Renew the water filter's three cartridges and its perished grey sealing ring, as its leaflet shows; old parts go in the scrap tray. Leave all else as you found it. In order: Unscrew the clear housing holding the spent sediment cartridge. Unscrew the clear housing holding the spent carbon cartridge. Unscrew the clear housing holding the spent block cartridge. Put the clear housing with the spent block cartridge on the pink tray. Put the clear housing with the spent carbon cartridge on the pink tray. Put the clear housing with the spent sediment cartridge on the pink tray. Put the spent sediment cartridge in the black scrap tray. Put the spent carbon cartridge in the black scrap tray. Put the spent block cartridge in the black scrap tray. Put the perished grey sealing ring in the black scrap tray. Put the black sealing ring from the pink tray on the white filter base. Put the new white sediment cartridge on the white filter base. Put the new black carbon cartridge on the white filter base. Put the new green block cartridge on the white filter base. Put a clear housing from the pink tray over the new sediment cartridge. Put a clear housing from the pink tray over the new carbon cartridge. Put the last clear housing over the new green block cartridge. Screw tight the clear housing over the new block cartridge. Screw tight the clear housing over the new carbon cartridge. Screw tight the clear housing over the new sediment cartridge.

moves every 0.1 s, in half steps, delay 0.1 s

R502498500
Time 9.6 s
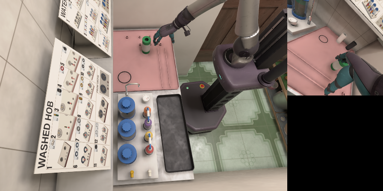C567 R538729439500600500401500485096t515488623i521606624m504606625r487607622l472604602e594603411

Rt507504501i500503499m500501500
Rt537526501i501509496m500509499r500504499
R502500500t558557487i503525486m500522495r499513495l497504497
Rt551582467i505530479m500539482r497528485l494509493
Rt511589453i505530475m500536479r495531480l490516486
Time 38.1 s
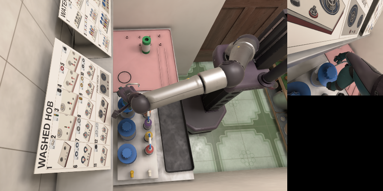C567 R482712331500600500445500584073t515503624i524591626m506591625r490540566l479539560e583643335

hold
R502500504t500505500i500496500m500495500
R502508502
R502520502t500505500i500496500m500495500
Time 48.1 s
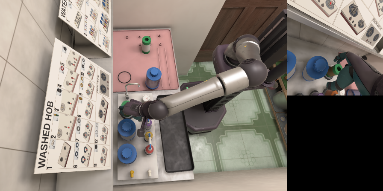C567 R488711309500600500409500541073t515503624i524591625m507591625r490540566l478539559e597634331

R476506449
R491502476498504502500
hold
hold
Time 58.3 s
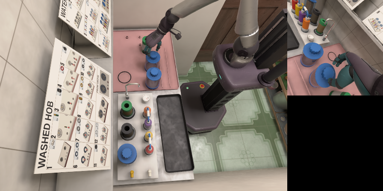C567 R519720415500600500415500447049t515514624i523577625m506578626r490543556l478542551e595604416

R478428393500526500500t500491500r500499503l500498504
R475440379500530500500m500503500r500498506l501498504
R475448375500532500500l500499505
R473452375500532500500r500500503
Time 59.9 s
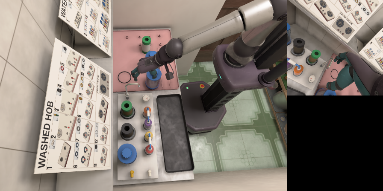C567 R506695356500600500400500495073t515502624i523590625m506591625r490540566l478539559e609599374

R502498502 B502513500
B505528500
B508541500
B509546500
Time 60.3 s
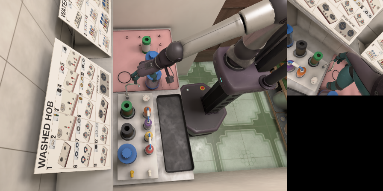C567 R505694347500600499400500495073t515502624i523590625m506591625r490540566l478539559e609599363

B507540500
B505527500
hold
hold
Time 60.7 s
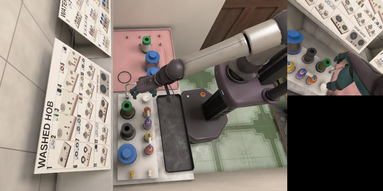C567 R505695332500600500400500495073t515502624i523590625m506591625r490540566l478539559e608599351

hold
hold
hold
hold
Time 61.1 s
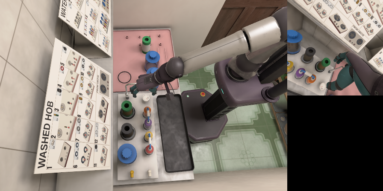C567 R505694334500600500400500495073t515502624i523590625m506591625r490540566l478539559e608599352

hold
hold
R495504480500506500500
R488512451500512500500
R477522417500518500500
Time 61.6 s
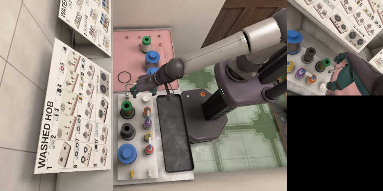C567 R504695332500600500400500496073t515502624i523590625m506591625r490540566l478539559e607600348

R470528395500524500500
R467534383500528500500
R467536379500530502500
R467536377500530502500
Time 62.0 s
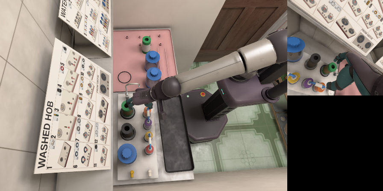C567 R500699317501600500400501508073t515502624i523590625m506591625r490540566l478539559e605607335

R467536379500530502500
R467538377500530500500
R465538378500530500500
R463534378500528500500
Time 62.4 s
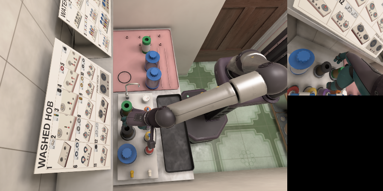C567 R494706295500600500403500526073t515502624i523590625m506591625r490540566l478539559e600622316

R463528384500528502500
R468520401498522502500
R475512421498516502500
R486504453498510500500
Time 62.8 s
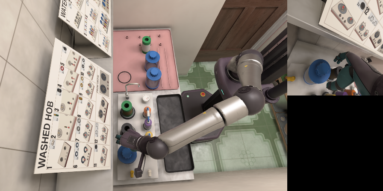C567 R487712273500600500410500543073t515502624i523590625m506591625r490540566l478539559e589646306

hold
R500498496
hold
hold
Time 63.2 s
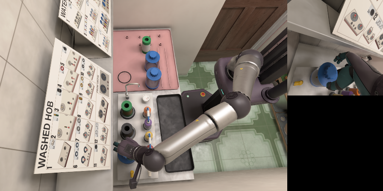C567 R485712269500600500411500546073t515502624i523590625m506591625r490540566l478539559e586649306

hold
hold
hold
R502496506
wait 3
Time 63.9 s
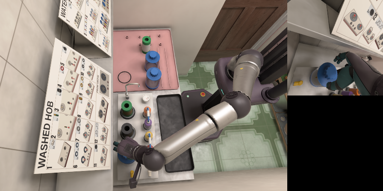C567 R485712269500600500411500546073t515502624i523590625m506591625r490540566l478539559e586649306

hold
R502508502t500505500i500495500m500495500
R504520502
R504528502i500495500m500495500
R504528502t500504500i500495500m501495500
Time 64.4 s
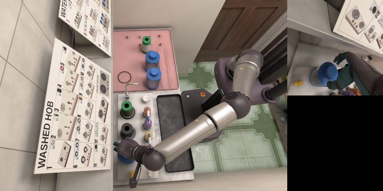C567 R485714269500600500411500546065t515506624i523586625m506586625r490540566l478539559e586650306

R502520502t500504500i500495500m501495500
R502514502t500504500i500495500m500495500
R502508502t500504500i500495500m500495500
Rt500504500i500495500m500495500
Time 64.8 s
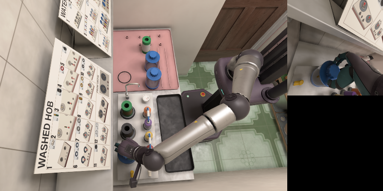C567 R485718269500600500411500546055t515511624i523580625m506581625r490540566l478539559e586651305

R502502504t500504500i500495500m500495500
Rt500504500i500495500m500495500
Rt500504500i500495500m500495500
Rt500504500i500495500m500495500
Rt500505499i500498499m500497499
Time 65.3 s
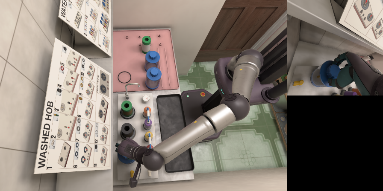C567 R485719269500600500411500546043t515515625i524573626m507574626r490540566l478539559e586652305

R504498502500492500500t501516498i499493499m500493498r500500498l501501498
R504498502500460500500t502526494i499489497m499488495r500500497
R502498502500422500500t502529493i499487497m499486495l501501497
R502498502500394500500t502530492i499485496m499485495r500500497
R504500504500382500500i499485497r500500497l500500498
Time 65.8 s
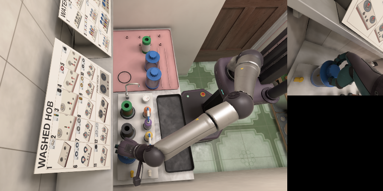C567 R485719269501600500402501520040t516517624i524573625m506573625r490540563l479540557e588641309

R504500504498380500500l500500498
R504500502498378502500t501529493r500500497l500500498
R504500502498378502500
R504498502498384502500t499528493r500501497l500501498
